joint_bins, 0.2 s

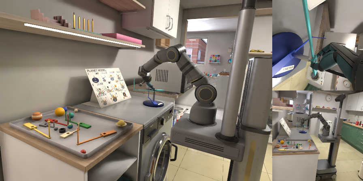R joints -8 35 -31 90 -44 55 45, 463 -276 123, -54 -41 -74, 62 -79 -1, 13, tips 13 22 104, 12 57 105, 6 38 53. Torso joints 526. Base. Camera -21 922 348, 46 -87 -18, -88 -48 5

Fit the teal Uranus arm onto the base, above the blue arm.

128 138 128 131 127 120 138 0 128 128 128 128 128 128 128 128 128 128 128 128 128
